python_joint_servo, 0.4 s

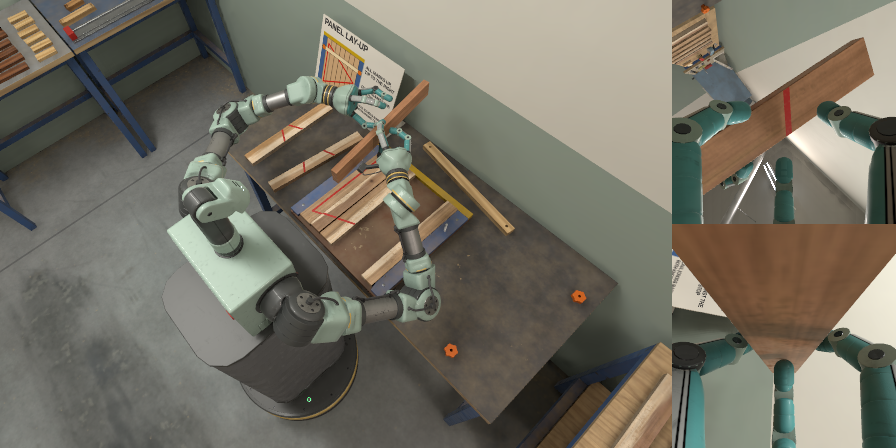R joints 51 22 -37 118 58 -53 57, 572 37 1218, 60 80 2, 36 -29 89, 34, tips 0 -34 146, 29 18 147, -6 4 138. L joints 66 48 -54 97 133 -33 -128, 615 105 1219, 45 -89 -1, 89 45 2, 67, tips 0 41 147, 36 -21 147, -36 -21 147. Torso joints 405. Base. Camera -12 -516 2163, 26 40 -88, 75 -66 -8
right.servo_j([0.892, 0.384, -0.644, 2.057, 1.018, -0.920, 0.986])
right.gripper.move(0.034)
right.move_thumb(0.000, -0.034, 0.146)
right.move_index(0.029, 0.018, 0.147)
right.move_middle(-0.006, 0.004, 0.138)
left.servo_j([1.151, 0.834, -0.934, 1.701, 2.328, -0.581, -2.243])
left.gripper.move(0.067)
left.move_thumb(0.000, 0.041, 0.147)
left.move_index(0.036, -0.021, 0.147)
left.move_middle(-0.036, -0.021, 0.147)
torso.move(0.405)
base.move(0.000, 0.000, 0.000)

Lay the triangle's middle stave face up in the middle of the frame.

right.servo_j([0.893, 0.384, -0.644, 2.058, 1.018, -0.920, 0.988])
right.gripper.move(0.019)
right.move_thumb(-0.001, -0.013, 0.138)
right.move_index(0.011, -0.007, 0.135)
left.servo_j([1.186, 0.785, -1.010, 1.730, 2.208, -0.455, -2.209])
left.move_index(0.035, -0.021, 0.147)
